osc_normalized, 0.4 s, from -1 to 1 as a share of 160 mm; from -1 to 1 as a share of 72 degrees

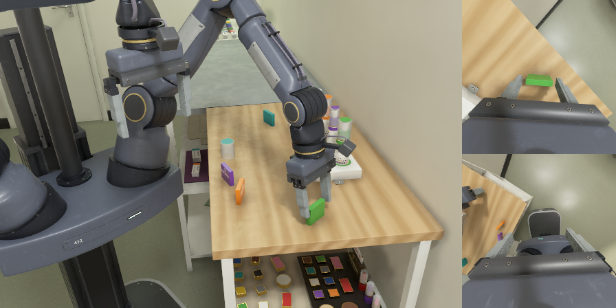R 373 56 309, 0 0 -100, 0 -100 0, 110. L 486 353 43, 17 1 -98, 6 -100 0, 70. Base. Camera 925 -224 564, -69 54 -48, 64 76 -5

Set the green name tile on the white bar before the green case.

[0.000, 0.000, 0.000, 0.000, 0.000, 0.000, -1.00, 0.001, -0.004, -0.012, -0.002, 0.004, 0.000, 0.22, 0.000, 0.000, 0.000]
